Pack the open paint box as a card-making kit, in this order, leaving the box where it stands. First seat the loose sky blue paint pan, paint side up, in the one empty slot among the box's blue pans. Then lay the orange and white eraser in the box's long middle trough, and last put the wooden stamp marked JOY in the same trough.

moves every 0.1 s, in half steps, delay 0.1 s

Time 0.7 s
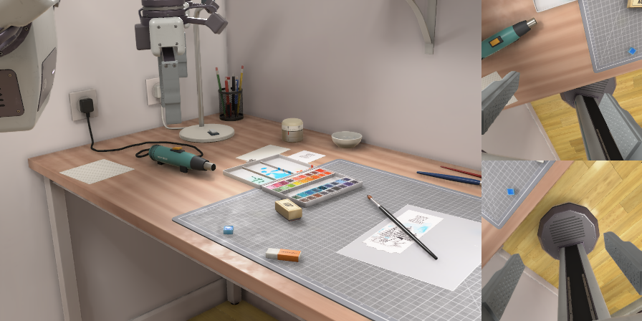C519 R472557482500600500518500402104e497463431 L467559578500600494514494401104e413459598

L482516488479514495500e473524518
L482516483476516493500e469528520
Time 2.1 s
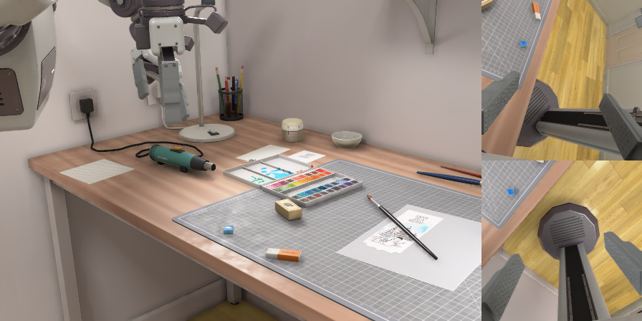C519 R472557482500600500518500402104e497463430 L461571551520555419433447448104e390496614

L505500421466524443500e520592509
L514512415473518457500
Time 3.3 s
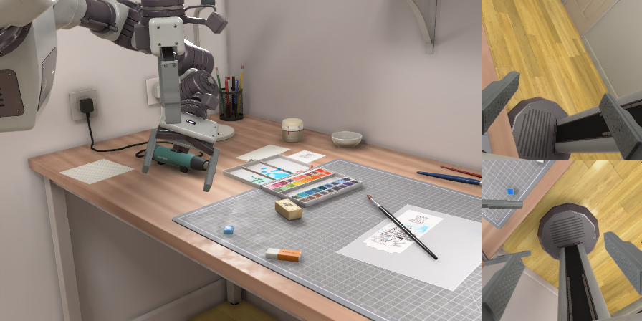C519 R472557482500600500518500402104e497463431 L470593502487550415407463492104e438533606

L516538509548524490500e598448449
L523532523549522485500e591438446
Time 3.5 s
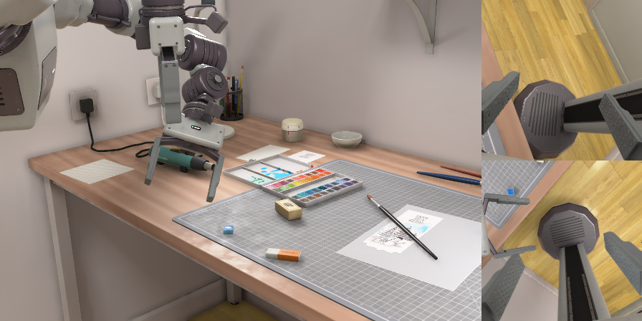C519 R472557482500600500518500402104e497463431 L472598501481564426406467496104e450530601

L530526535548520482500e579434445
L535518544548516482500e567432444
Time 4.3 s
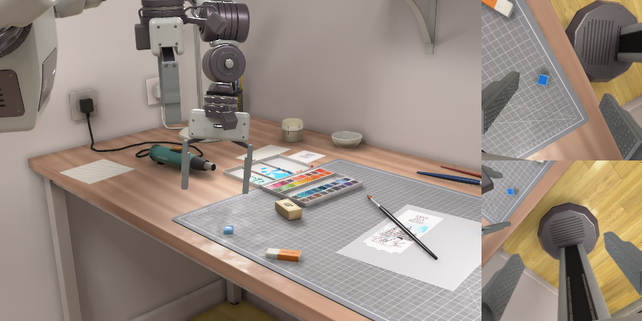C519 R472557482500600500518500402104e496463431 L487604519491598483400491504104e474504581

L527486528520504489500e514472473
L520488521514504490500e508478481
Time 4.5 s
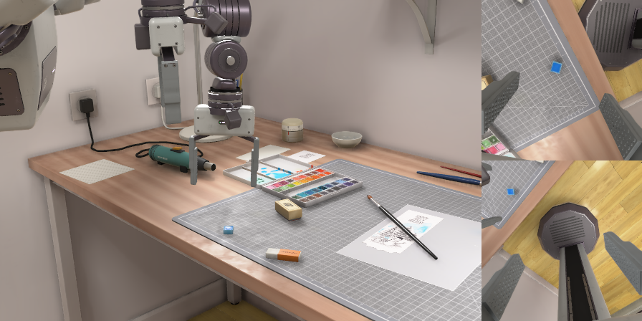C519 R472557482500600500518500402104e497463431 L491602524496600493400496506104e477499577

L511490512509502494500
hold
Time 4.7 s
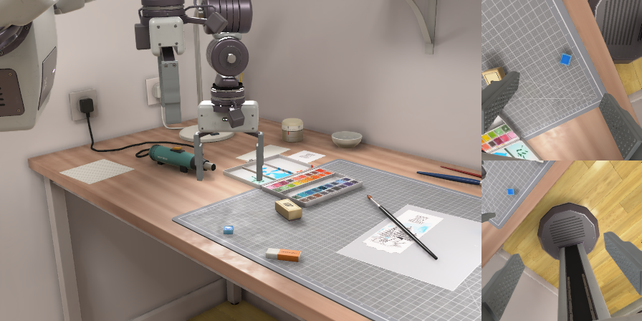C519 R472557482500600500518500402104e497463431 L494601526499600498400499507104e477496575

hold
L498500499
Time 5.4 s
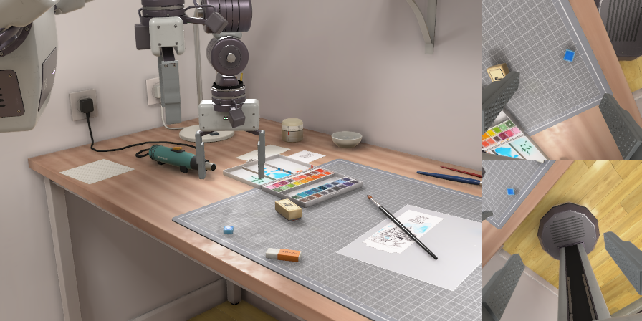C519 R472557482500600500518500402104e496463431 L494601527500600500400500507104e478496574

hold
hold
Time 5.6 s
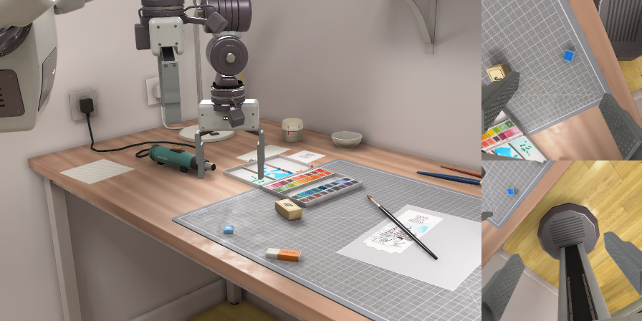C519 R472557482500600500518500402104e496463431 L494601527500600500400500507104e478496574

hold
L497508493500500500460
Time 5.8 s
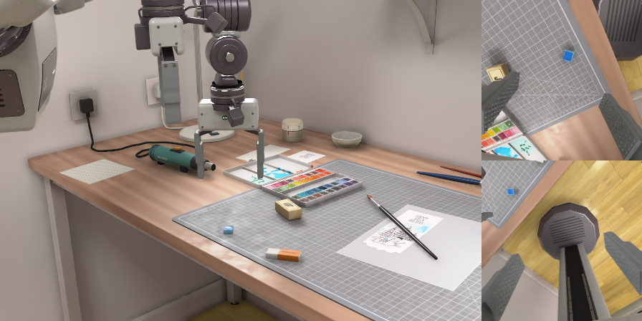C519 R472557482500600500518500402104e496463431 L494600527500600500400500507104e478496574

L496522488500500500460
L492542480500500500460
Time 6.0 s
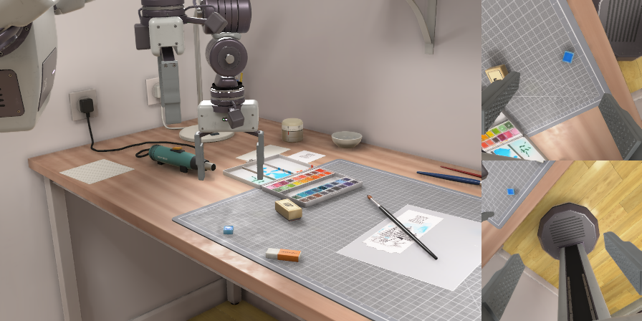C519 R472557482500600500518500402104e496463431 L494602526500600500400500507100e478496574

L489558473500500500460
L489570473501500498460
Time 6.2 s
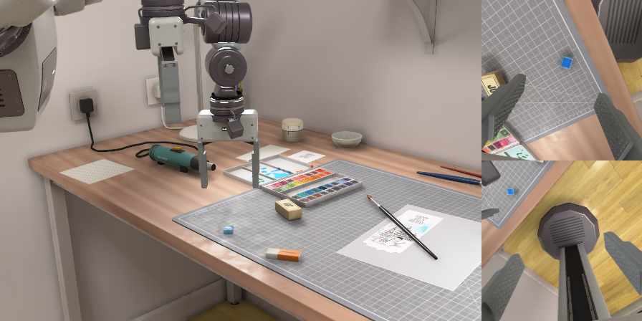C519 R472557482500600500518500402104e496463431 L493607524500600500400500507084e480500572

L492568480501500498460
L493552488500500500466
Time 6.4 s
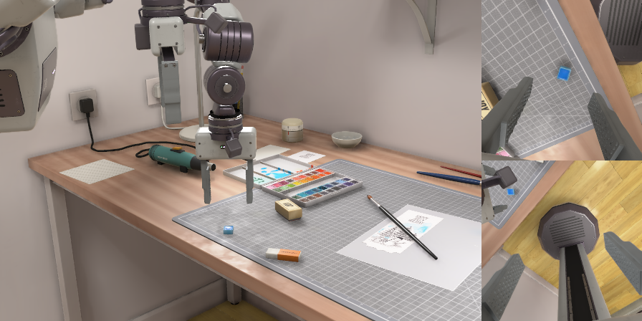C519 R472557482500600500518500402104e496463431 L492615521500600500400500507066e482506569

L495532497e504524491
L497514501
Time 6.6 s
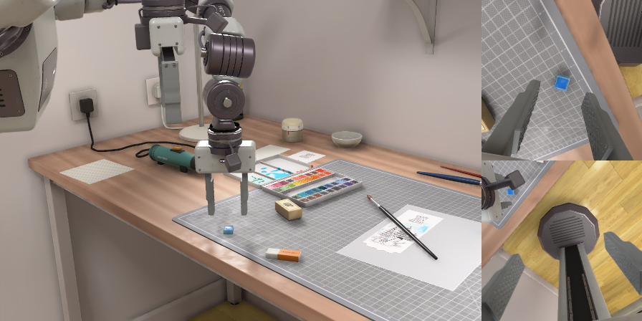C519 R472557482500600500518500402104e496463431 L492620520499600500400499507048e483511567

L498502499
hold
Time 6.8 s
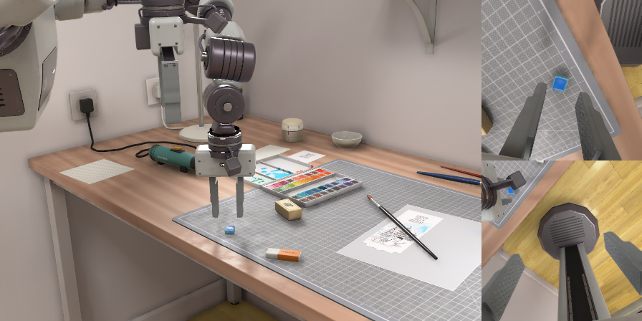C519 R472557482500600500518500402104e497463431 L492621521500600500400500507036e483512567

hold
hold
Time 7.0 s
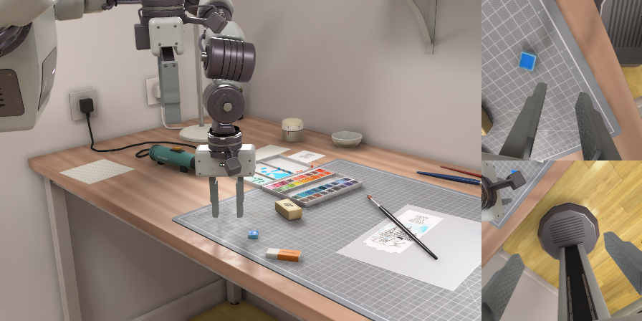C519 R472557482500600500518500402104e497463431 L492621521500600500400500507036e483512567

L505498496500500500496
L514498490
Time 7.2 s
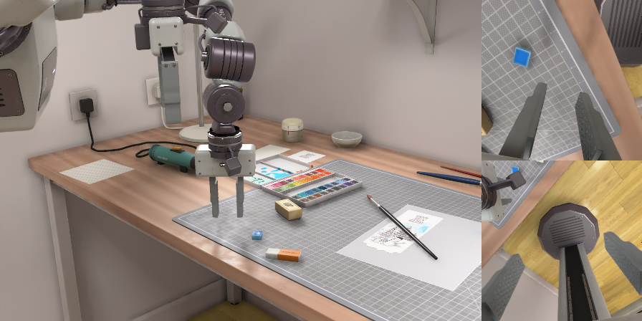C519 R472557482500600500518500402104e497463431 L492621520500600500400500507036e483512567

L529500483501504498500
L540500477501506498500
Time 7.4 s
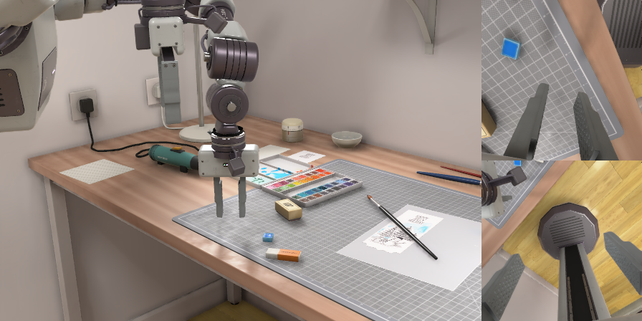C519 R472557482500600500518500402104e497463431 L494621519500600500400500507032e484512566

L547504474500506500500
L543508476500506500500
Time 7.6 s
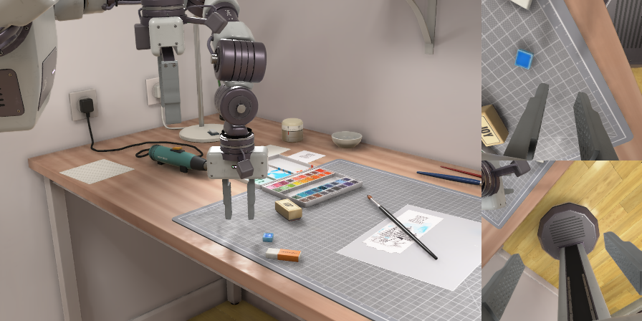C519 R472557482500600500518500402104e497463431 L499621517500600500400500510032e485512563

L527512485
L510514492
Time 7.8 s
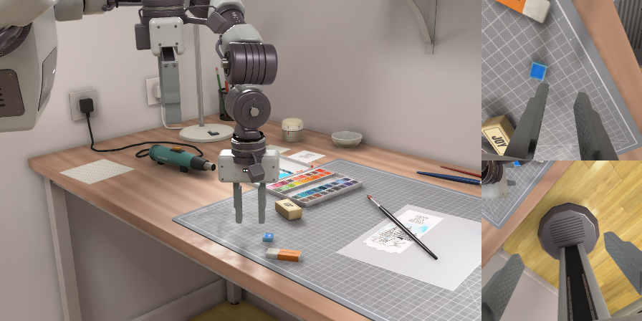C519 R472557482500600500518500402104e497463431 L503623515500600500401500512032e487513560

hold
hold
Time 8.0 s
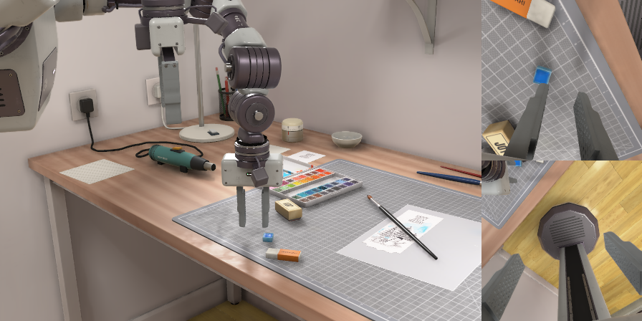C519 R472557482500600500518500402104e496463431 L504624514500600500401500512032e487515558

hold
hold
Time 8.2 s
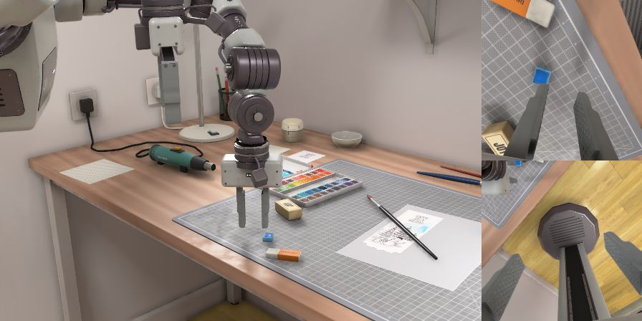C519 R472557482500600500518500402104e496463431 L504624514500600500401500512032e487515558

L501492498500502500500
L506484495500504500500
L522486486500506500500
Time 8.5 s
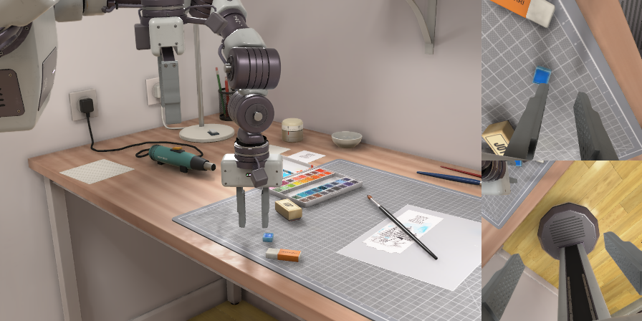C519 R472557482500600500518500402104e496463431 L504624514500600500401500512032e487515558

L535494480500506500500
L530506484500504500500
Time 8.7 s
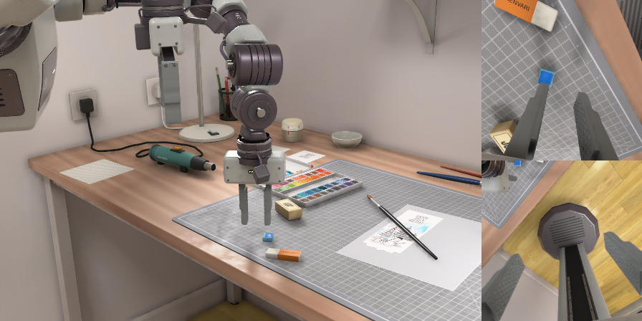C519 R472557482500600500518500402104e497463431 L506622513500600500401500514032e488514557

L516514491
L502510497499502497500
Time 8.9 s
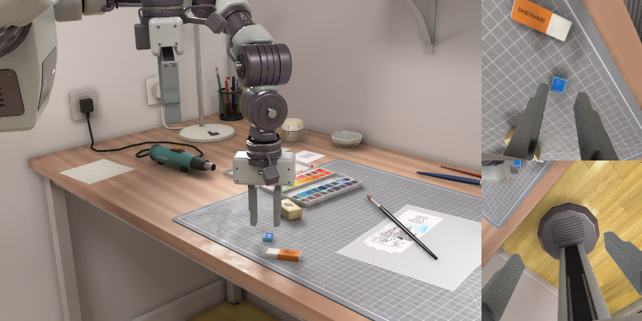C519 R472557482500600500518500402104e496463431 L510623511500600500401500516032e489514554

L498502499
L497498501500500500500
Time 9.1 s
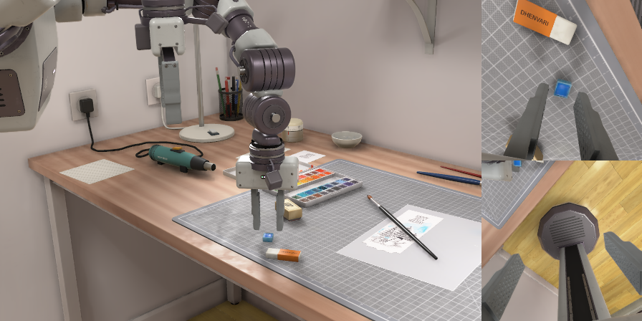C519 R472557482499600500518500402104e497463431 L511624511500600500401500517032e489515553

hold
hold
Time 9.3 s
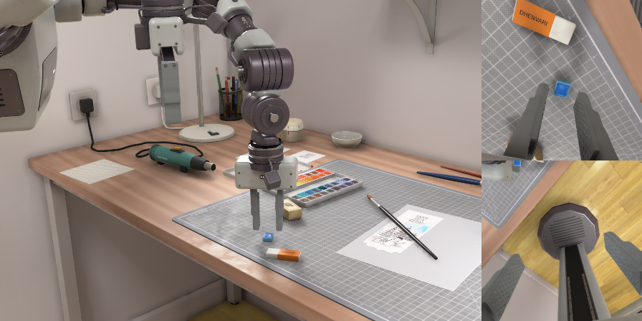C519 R472557482500600500518500402104e496463431 L511624511500600500401500517032e489515553

L498506499
L498514499e502506489
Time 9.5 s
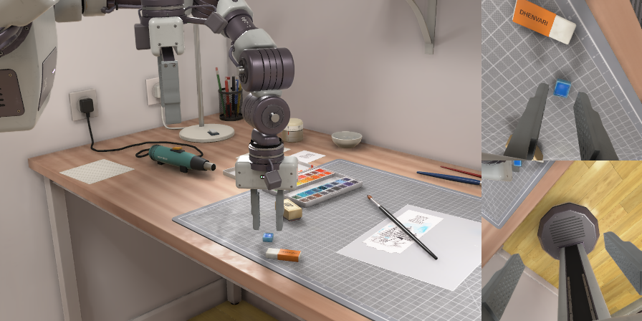C519 R472557482500600500518500402104e496463431 L511624511500600500401500517032e489515553

L498518499
L498516499
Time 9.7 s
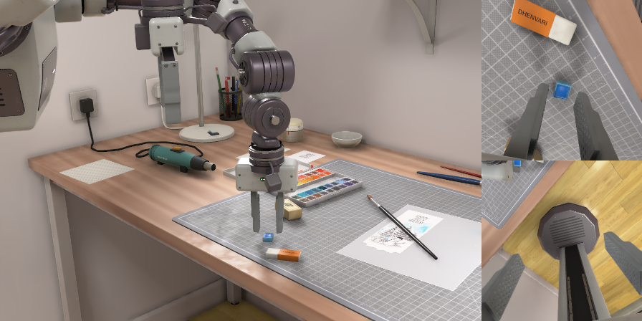C519 R472557482500600500518500402104e497463431 L511626511500600500401500517032e489516553

L497516501
L497510501
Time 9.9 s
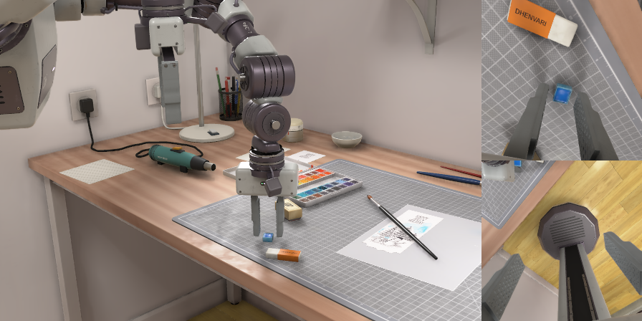C519 R472557482500600500518500402104e497462431 L511628511500600500401500517032e489517552

L498504499
L498500499
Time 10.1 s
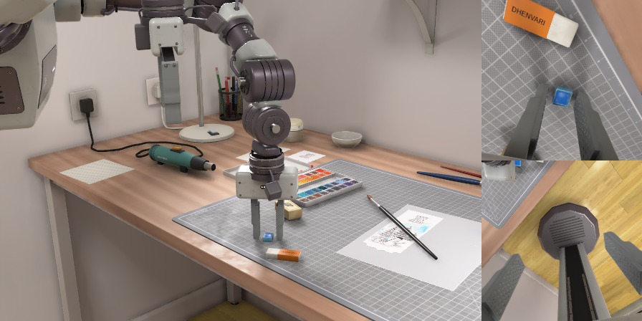C519 R472557482500600500518500402104e497462431 L511629511500600500401500517032e489518552

hold
L497498501500500500482
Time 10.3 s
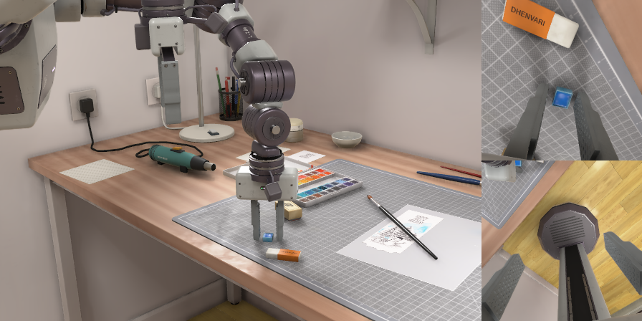C519 R472557482500600500518500402104e497462431 L511630511500600500401500517032e489518552

hold
hold
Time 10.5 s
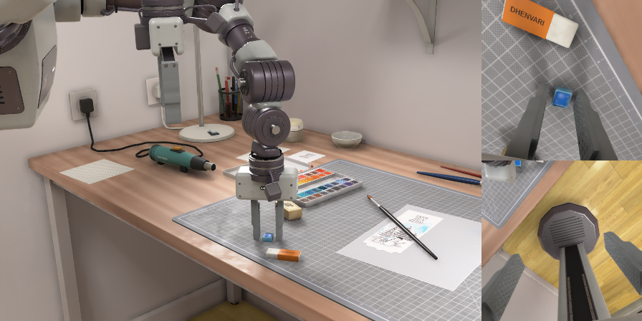C519 R472557482500600500518500402104e497462431 L511630511500600500401500517028e489518552

hold
hold
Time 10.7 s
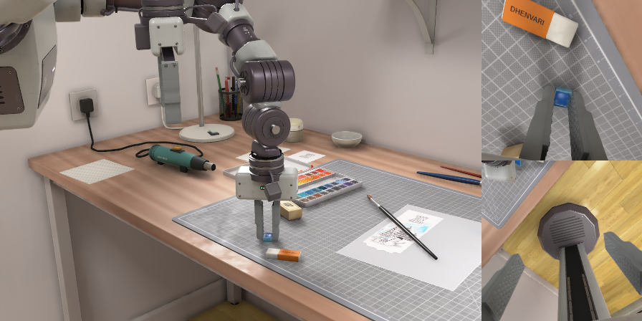C519 R472557482500600500518500402104e497462431 L511630511500600500401500517018e489518552

hold
L498498499500500500495
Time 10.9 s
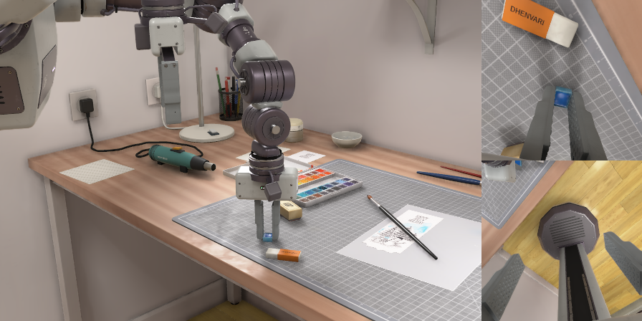C519 R472557482500600500518500402104e497462431 L511630511500600500401500517018e489518552

hold
hold
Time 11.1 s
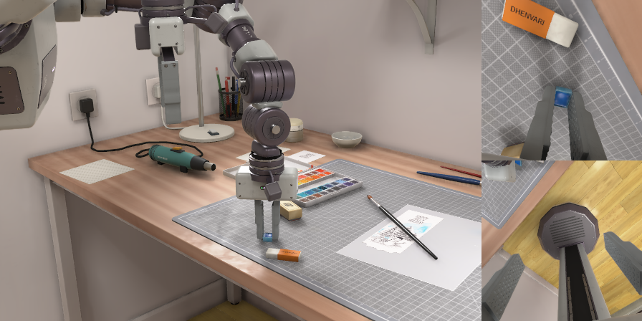C519 R472557482500600500518500402104e497462431 L511630511500600500401500517017e489518552

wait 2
L498488499
L499476502
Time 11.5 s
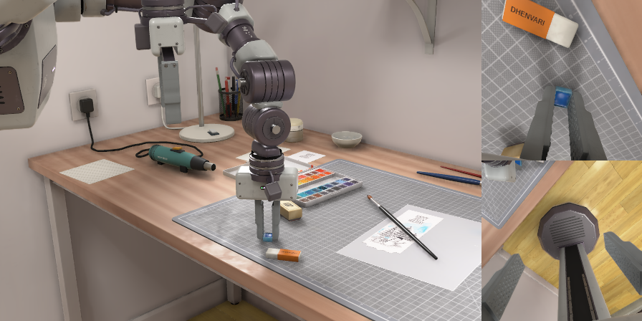C519 R472557482500600500518500402104e497462431 L511630511500600500401500517017e489518552

L507456512498492499500
L515446527497482498500
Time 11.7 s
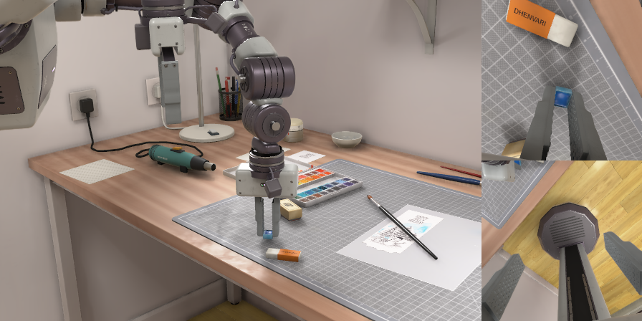C519 R472557482500600500518500402104e497462431 L511627511500600500401500517017e489517552

L530458555495474497500
L543480578496468495500
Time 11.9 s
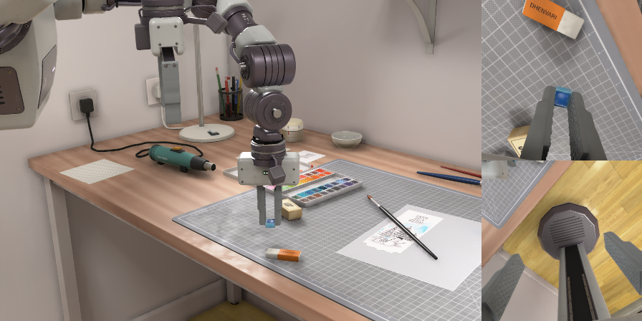C519 R472557482500600500518500402104e497462431 L513622513501600499401501510017e488513556

L553492589496464495500
L551498588496462495500
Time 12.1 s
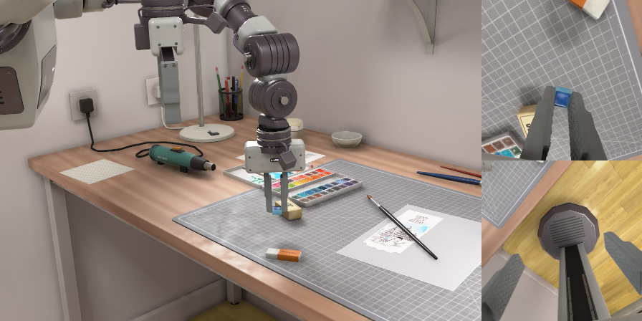C519 R472557482500600500518500402104e497462431 L517619522503600498400503499017e485512563

L551500588497462493500e482506536
L553498589497462493500e483504532
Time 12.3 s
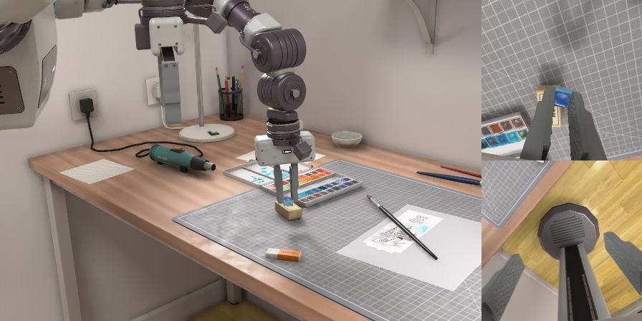C519 R472557482500600500518500402104e497462431 L523619531505600496401504485017e483512568

Re499504497 L553496589496464492500e486508524
L553496589497464493500
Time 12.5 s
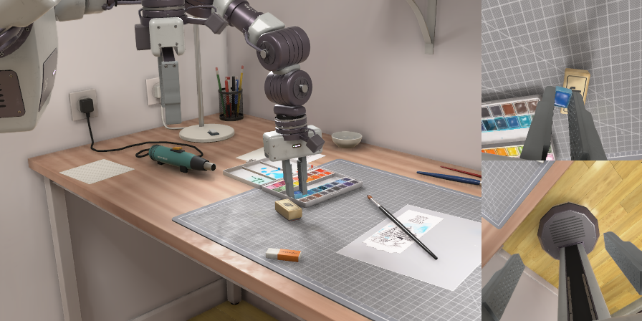C519 R472557482500600500518500402104e496463430 L529619541507600496404506471017e481513571

L555496593498464492500
L550506590500464493500
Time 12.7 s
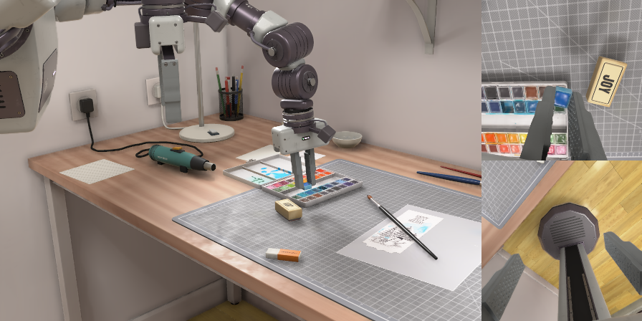C519 R472556482500600500518500402104e496462431 L535618551510599496409508459017e479513574

L543512575500468493500
L534524557502474494500
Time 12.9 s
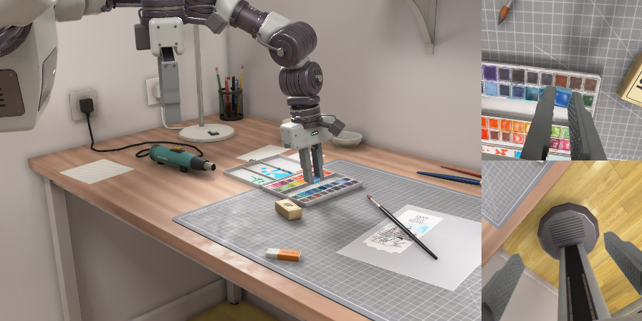C519 R472557482500600500518500402104e496463431 L540619561513599497416509447017e479516575

L519528532501486496500
L506524509
